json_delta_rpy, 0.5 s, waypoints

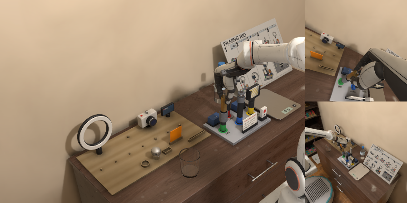R 555 -171 988, 0 0 -100, 97 -25 0, 8, tips 22 46 176, 22 87 178, 10 64 89, -15 60 80, -31 60 72. Base. Camera -320 829 1862, 67 -49 -55, -62 -78 -7

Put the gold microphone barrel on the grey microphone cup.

{"arm": {"position": {"x": 0.9, "y": -0.7, "z": -12.9}, "grip": 0.00, "thumb": {"thumb_x": 1.9, "thumb_y": 20.7, "thumb_z": -6.2}, "index": {"index_x": 3.0, "index_y": -19.9, "index_z": -7.0}, "middle": {"middle_x": -0.1, "middle_y": 0.0, "middle_z": -0.1}, "ring": {"ring_x": 0.0, "ring_y": -0.3, "ring_z": 0.5}, "little": {"little_x": 0.6, "little_y": -0.1, "little_z": -0.2}}}
